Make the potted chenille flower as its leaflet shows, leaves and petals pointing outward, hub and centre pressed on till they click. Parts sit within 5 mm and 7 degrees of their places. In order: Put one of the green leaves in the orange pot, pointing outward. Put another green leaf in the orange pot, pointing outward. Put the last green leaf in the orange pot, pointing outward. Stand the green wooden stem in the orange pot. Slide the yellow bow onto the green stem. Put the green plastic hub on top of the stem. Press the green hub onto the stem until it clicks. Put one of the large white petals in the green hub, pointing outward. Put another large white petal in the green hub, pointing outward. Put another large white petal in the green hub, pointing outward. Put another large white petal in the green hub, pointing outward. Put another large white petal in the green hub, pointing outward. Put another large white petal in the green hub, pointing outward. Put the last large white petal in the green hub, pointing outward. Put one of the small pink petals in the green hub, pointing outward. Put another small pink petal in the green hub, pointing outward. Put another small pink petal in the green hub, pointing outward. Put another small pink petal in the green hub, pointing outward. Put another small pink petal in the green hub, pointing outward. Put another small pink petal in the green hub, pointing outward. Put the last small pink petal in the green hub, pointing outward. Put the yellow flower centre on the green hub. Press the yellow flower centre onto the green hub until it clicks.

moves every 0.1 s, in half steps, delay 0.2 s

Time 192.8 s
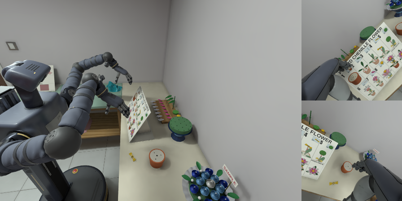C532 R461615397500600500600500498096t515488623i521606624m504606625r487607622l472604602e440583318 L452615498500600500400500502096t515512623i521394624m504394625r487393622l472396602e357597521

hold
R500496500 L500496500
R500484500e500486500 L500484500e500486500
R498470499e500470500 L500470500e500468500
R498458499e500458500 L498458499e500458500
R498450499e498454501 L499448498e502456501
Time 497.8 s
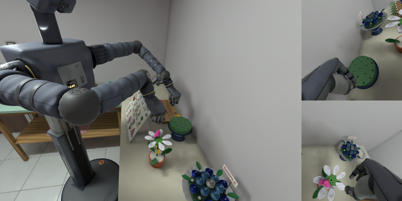C532 R513611378492599507573511433010t515529625i515564625m506544574r490540566l478539560e459550319 L548637454500600500426500567000t515460625i517448626m506456571r490459563l479461557e478550517

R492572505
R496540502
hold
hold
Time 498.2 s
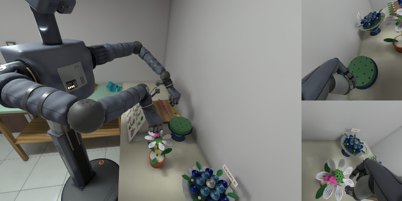C532 R512628379492599507572511432010t515529625i515564625m506544574r490540566l478539560e460560323 L548637454500600500427500568000t515460625i517448626m506456570r490459563l479461557e478551517

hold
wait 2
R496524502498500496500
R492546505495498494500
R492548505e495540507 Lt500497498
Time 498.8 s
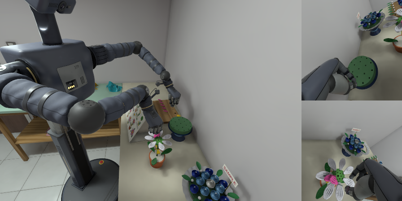C532 R512628379492599507572511432010t515529625i515564625m506544574r490540566l478539560e460561323 L548637454500600500427500568000t515460625i517448626m506456571r490459563l479461557e478551517

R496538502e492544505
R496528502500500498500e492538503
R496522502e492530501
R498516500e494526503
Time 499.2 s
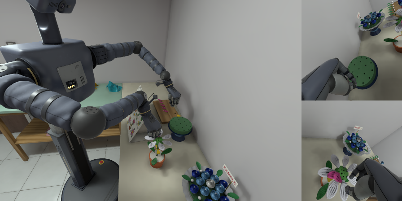C532 R511637380494600505573508432010t515529625i515564625m506544574r490540566l478539560e459569324 L548637454500600500427500568000t515460624i517448626m506456570r490459563l479461557e478551517

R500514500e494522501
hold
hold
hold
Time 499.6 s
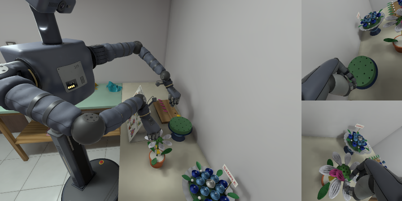C532 R510642380495600505573507432010t515529625i515564625m506544574r490540566l478539560e457574325 L548637454500600500427500568000t515460624i517448626m506456570r490459563l479461557e478551517

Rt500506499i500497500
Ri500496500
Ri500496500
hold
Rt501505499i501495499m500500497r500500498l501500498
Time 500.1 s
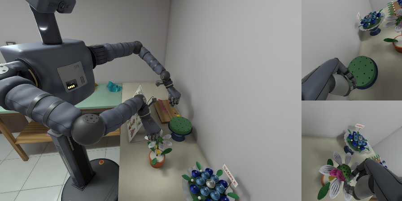C532 R510642380495600505573507432005t515533624i515562625m506543574r490540566l478539560e457575325 L548637454500600500427500568000t515460624i517448626m506456570r490459563l479461557e478551517

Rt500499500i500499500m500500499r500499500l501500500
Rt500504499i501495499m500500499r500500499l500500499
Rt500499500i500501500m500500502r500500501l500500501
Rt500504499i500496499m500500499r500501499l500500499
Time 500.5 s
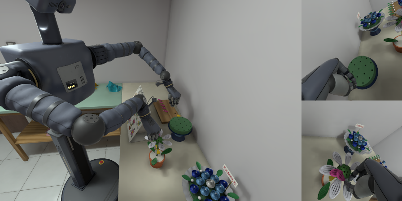C532 R510642380495600505573507432000t515537623i516556625m506543573r490540565l479539559e457575325 L548637454500600500427500568000t515460624i517448626m506456570r490459563l479461557e478551517

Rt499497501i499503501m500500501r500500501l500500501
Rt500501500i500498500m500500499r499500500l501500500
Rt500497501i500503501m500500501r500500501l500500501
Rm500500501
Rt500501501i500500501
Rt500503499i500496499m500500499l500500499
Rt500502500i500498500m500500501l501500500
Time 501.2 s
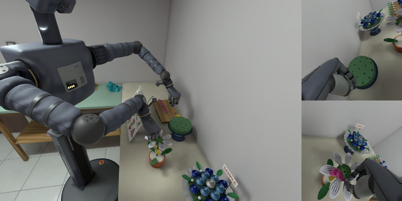C532 R510642380495600505573507432000t515535624i516558625m506543574r490540566l479539560e457575325 L548637454500600500427500568000t515460624i517448626m506456570r490459563l479461557e478551517

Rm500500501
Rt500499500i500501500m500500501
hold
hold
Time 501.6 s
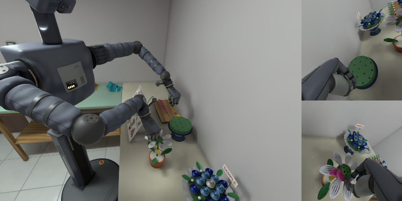C532 R510642380495600505573507432000t515537624i516556626m506543575r490540566l479539559e457575325 L548637454500600500427500568000t515460624i517448626m506456571r490459563l479461557e478551517

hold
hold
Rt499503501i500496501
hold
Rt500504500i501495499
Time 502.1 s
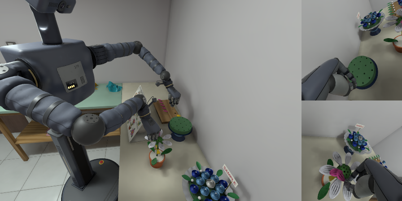C532 R510642380495600505573507432000t515537624i516556625m506543575r490540566l479539559e457575325 L548637454500600500427500568000t515460624i517448626m506456570r490459563l479461557e478551517

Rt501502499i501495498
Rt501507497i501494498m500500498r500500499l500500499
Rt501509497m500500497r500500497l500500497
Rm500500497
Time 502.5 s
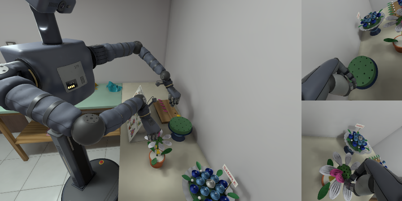C532 R510642380495600505573507432000t515538625i517552626m506543575r490540566l479539559e457575325 L548637454500600500427500568000t515460624i517448626m506456570r490459563l479461557e478551517

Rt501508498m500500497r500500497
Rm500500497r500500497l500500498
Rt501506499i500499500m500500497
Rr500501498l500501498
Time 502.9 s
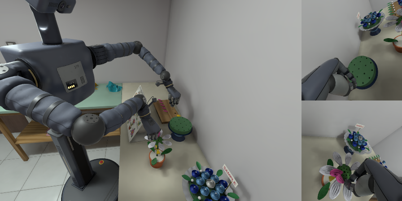C532 R510642380495600505573507432000t514538624i517549625m506543571r490540563l479539557e457575325 L548637454500600500427500568000t515460624i517448626m506456570r490459563l479461557e478551517

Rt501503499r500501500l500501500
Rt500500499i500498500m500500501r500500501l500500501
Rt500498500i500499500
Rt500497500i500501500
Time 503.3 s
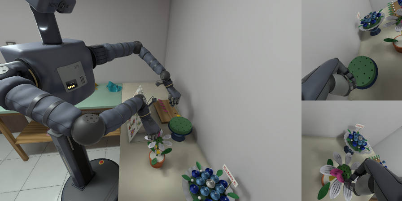C532 R510642380495600505573507432000t515539625i517551626m506543568r491541560l479540555e457575325 L548637454500600500427500568000t515460624i517448626m506456571r490459563l479461557e478551517

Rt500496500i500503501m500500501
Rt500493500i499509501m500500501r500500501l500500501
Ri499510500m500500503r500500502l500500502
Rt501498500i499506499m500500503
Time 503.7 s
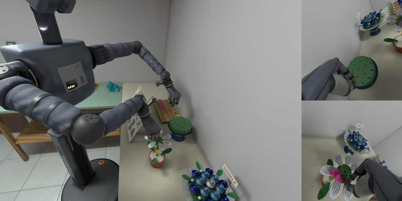C532 R510642380495600505573507432000t514536625i517552626m506543569r491540562l479540556e457575325 L548637454500600500427500568000t515460624i517448626m506456570r490459563l479461557e478551517

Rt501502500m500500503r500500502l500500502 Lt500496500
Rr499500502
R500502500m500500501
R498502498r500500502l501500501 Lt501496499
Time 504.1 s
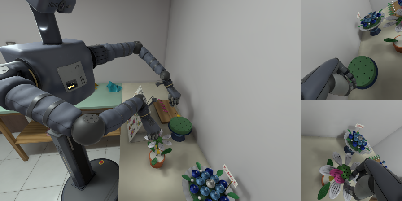C532 R510642380495600505573507432006t515531625i516560626m506543573r491540564l478540558e457575325 L548637454500600500427500568000t515460624i517448626m506456570r490459563l479461557e478551517

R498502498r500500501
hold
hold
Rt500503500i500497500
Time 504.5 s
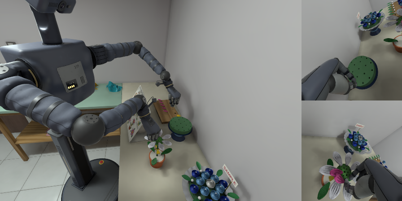C532 R510642380495600505573507432005t515533625i515561626m506544574r490540566l479539559e457575325 L548637454500600500427500568000t515460625i517448626m506456570r490459563l479461557e478551517

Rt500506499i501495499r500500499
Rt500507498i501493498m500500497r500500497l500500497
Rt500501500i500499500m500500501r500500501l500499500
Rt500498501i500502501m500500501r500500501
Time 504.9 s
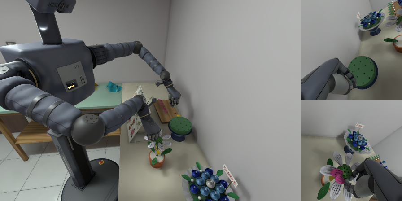C532 R510642380495600505573507432000t515536624i516557625m506544574r490540566l479539559e457575325 L548637454500600500427500568000t515460625i517448626m506456570r490459563l479461557e478551517

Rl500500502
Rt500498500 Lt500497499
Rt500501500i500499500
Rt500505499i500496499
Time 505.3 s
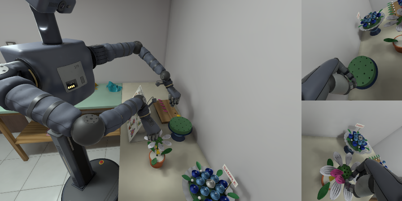C532 R510642380495600505573507432000t515536625i516558626m506544574r490540566l479539559e457575325 L548637454500600500427500568000t515460625i517448626m506456570r490459563l479461557e478551517

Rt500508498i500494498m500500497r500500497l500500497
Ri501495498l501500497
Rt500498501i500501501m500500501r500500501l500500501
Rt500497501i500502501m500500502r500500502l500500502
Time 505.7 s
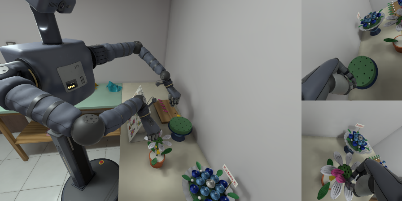C532 R510642380495600505573507432000t515540624i516554625m507544573r490540564l478539558e457575325 L548637454500600500427500568000t515460625i517448626m506456570r490459563l479461557e478551517

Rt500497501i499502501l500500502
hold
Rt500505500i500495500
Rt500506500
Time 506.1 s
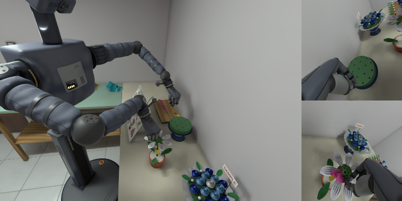C532 R510642380495600505573507432000t515537625i516556626m507544574r490540566l478539559e457575325 L548637454500600500427500568000t515460625i517448626m506456571r490459563l479461557e478551517

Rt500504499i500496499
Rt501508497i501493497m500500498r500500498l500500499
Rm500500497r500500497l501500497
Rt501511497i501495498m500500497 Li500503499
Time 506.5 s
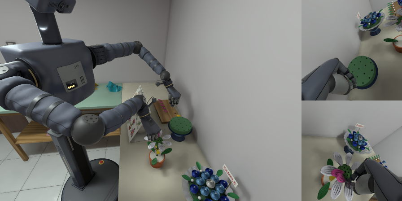C532 R510642380495600505573507432000t514540625i516554626m507544574r490540566l478539559e457575325 L548637454500600500427500568000t515460625i517448626m506456571r490459563l479461557e478551517

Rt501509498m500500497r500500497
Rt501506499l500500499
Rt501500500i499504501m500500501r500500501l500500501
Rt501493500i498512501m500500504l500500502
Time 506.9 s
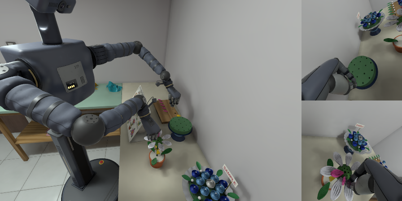C532 R510642380495600505573507432000t514540625i517549625m507544570r490540562l479539557e457575325 L548637454500600500427500568000t515460625i517448626m506456570r490459563l479461557e478551517

Rt502490499i498518502m500500505r500501503l500500503
Ri498512499r500500502
Rt500493499i499506499r500500502
Rt500497500
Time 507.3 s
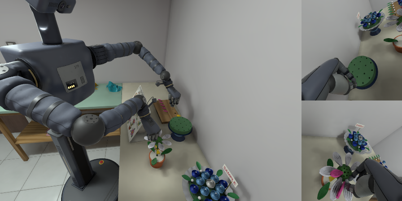C532 R510642380495600505573507432001t515535625i516558626m507544573r490540564l479539558e457575325 L548637454500600500427500568000t515460625i517448626m506456570r490459563l479461557e478551517

Rt500499500
hold
hold
R500490500
R500476498
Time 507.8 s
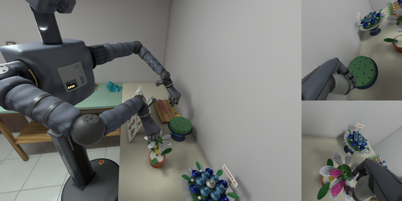C532 R510642380495600505573507432010t515529624i515564625m507544575r490540566l479539559e457575325 L548637454500600500427500568000t515460625i517448626m506456570r490459563l479461557e478551517

R502460498
R502450498
R502450498 Lt501497498
R502456498
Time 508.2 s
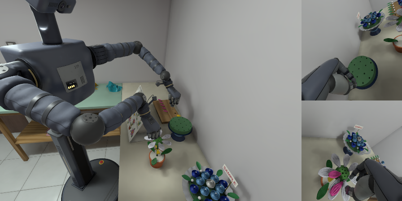C532 R510637380495600505573507432010t515529624i515564625m507544575r490540566l479539559e457573324 L548637454500600500427500568000t515460625i517448626m506456570r490459563l479461557e478551517

R502474498
Lt500497499
R500500500 Li501502499
hold
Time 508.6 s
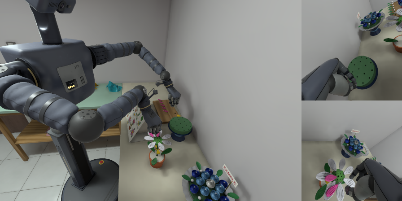C532 R511629379495600505573507432010t515529624i515564625m507544575r490540566l479539559e458569322 L548637454500600500427500568000t515460624i517448626m506456570r490459563l479461557e478551517

R500498498
R509482489504496502500
R520464476510492501500e493476467
R530446461516486502500e485470449
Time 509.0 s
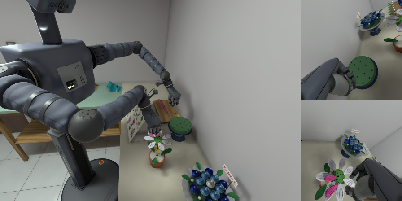C532 R511628379495600506573508432010t515529624i515564625m507544575r490540566l479539559e458569322 L548637454500600500427500568000t515460624i517448625m506456570r490459563l479461557e478551517

R537434452525480505500e478470440 Li500503499
R541434450533474509500
R538448458537468512500
R524480477537464512500
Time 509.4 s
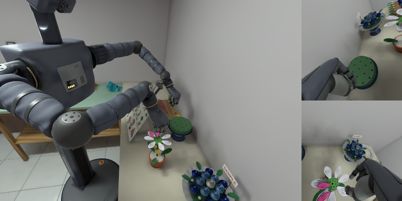C532 R518616371490598519580520444010t515529624i515564625m507544575r490540566l479539559e455563312 L548637454500600500427500568000t515460624i517448625m506456570r490459563l479461557e478551517

R506516499533466513500 L500500502
R488554521521478508500
R477576535
R476576537
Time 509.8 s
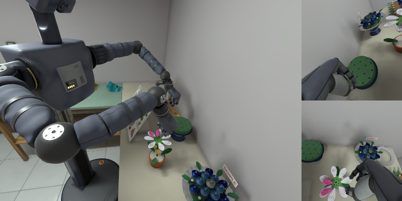C532 R521614369474588539588539472010t515529624i515564625m507544575r490540566l479539559e450565305 L548637454500600500427500568000t515460624i517448625m506456570r490459563l479461557e478551517

R479560528e499526510
R488534515
hold
hold
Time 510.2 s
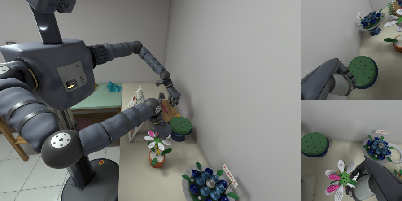C532 R517629376473588540588539474010t515529624i515564625m507544575r490540566l479539559e449574306 L548637454500600500427500568000t515460624i517448625m506456570r490459563l479461557e478551517

hold
R493520511
R488542519
R486544520
R489532515
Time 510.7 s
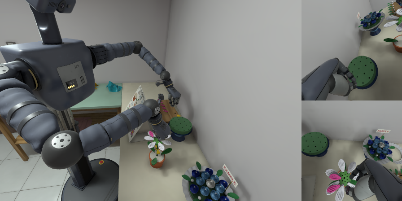C532 R516630376473588540588539474010t515529624i515564625m507544575r490540566l479539559e449575307 L548637454500600500427500568000t515460624i517448625m506456570r490459563l479461557e478551517

R491524511
R495518507
R495516507
R495514507
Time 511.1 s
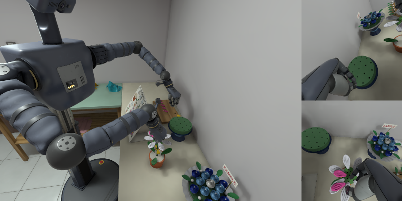C532 R514638380473588540588539474010t515529624i515564625m507544575r490540566l479539559e448580309 L548637454500600500427500568000t515460624i517448625m506456570r490459563l479461557e478551517

hold
hold
R500500500
hold
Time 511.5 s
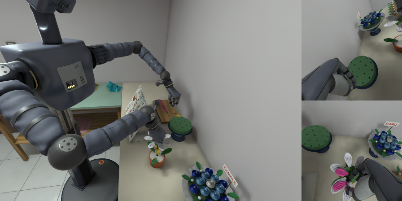C532 R513641381473588540588539474010t515529624i515564625m507544575r490540566l479539559e448582310 L548637454500600500427500568000t515460624i517448625m506456570r490459563l479461557e478551517

Rt500504500i501497500
Rt500505500i501496500
hold
Rt500501500i500499500
Rt500505499i500495499m500500497r500500498l500500499
Rt500501500i500499500m500500499r500500501l501500500
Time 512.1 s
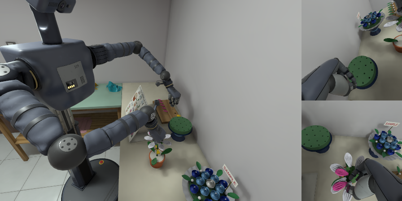C532 R513641381473588540588539474005t515533624i516561625m507544575r490540566l479539559e448582310 L548637454500600500427500568000t515460624i517448625m506456570r490459563l479461557e478551517

Rt500505499i500496499m500500498r500500499l500500499 Li500504499
Rt499500500i500501500m500500501r500500501l500500501
Rt500504499i500496499m500500499r500500498l500500499
Rt500499500i500501500m500500501r500500501l500500501 Lt501496499i501503499
Rt500503499i500497499m500500498r500500498l501500498
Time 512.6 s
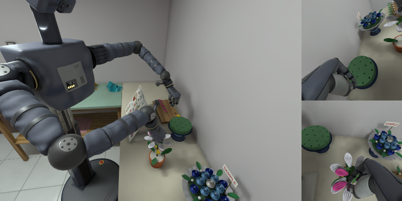C532 R513641381473588540588539474000t515537624i516557624m507544573r490540565l478539559e448582310 L548637454500600500427500568000t515460624i517448625m506456570r490459563l479461557e478551517

Rm500500497r500500497l501500497
hold
Ri500499500m500500497r500500497l500500498
Rm500500497r500501498l500501498
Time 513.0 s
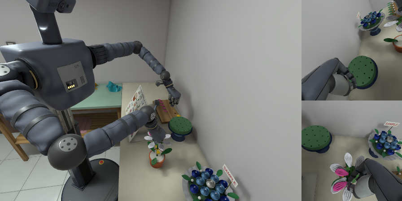C532 R513641381473588540588539474000t515539623i516555624m507544571r490540563l479539557e448582310 L548637454500600500427500568000t515460624i517448625m506456570r490459563l479461557e478551517

Rm500500497r500501498
Rt501502500 Lt500497499
Rr499501498l500501499
Rm500500499
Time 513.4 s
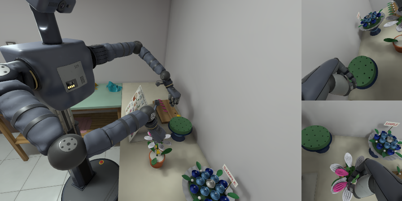C532 R513641381473588540588539474000t515539623i516555624m507544567r490541560l479540555e448582310 L548637454500600500427500568000t515460624i517448625m506456570r490459563l479461557e478551517

Ri500498500
hold
hold
Rt500503499i501497499
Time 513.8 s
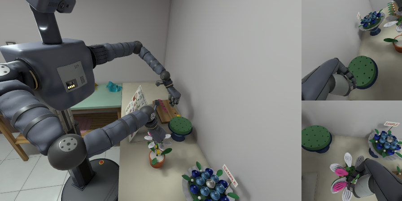C532 R513641381473588540588539474000t516539623i516555624m507544566r490542559l478541554e448582310 L548637454500600500427500568000t515460624i517448625m506456570r490459563l479461557e478551517

hold
hold
R500498500i500498499
R500496500
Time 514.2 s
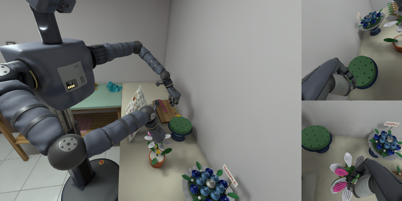C532 R513641381473588540588539474000t515539623i517554624m507544566r490542559l478541554e448582310 L548637454500600500427500568000t515460624i517448625m506456570r490459563l479461557e478551517

R500496500
R500496500
hold
hold
